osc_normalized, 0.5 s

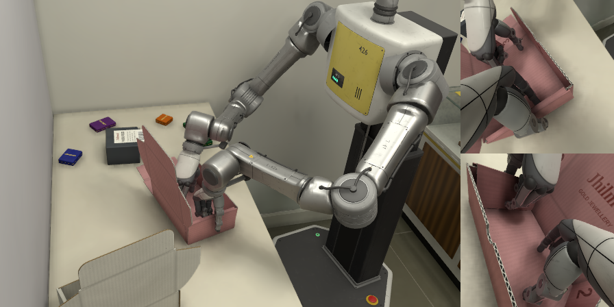R 622 -49 18, 2 -1 -100, 72 70 1, 49, tips 11 5 134, 16 93 135, 7 47 78, -11 44 69. L 601 108 39, -4 33 -94, -9 94 33, 13, tips 15 -31 134, 17 -73 135, 7 -47 80, -11 -43 71. Base. Camera 1066 1034 1037, -39 -72 -58, -90 43 7

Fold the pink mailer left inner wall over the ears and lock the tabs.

[0.000, 0.000, 0.000, 0.000, 0.000, 0.000, 0.01, 0.000, 0.000, 0.000, 0.000, 0.000, 0.000, 0.000, 0.000, 0.000, 0.000, 0.000, 0.000, 0.000, 0.000, 0.000, 0.000, 0.000, 0.000, 1.00, 0.007, -0.039, -0.004, 0.032, 0.066, 0.007, 0.000, 0.000, 0.000, 0.000, 0.000, 0.000, 0.000, 0.000, 0.000]
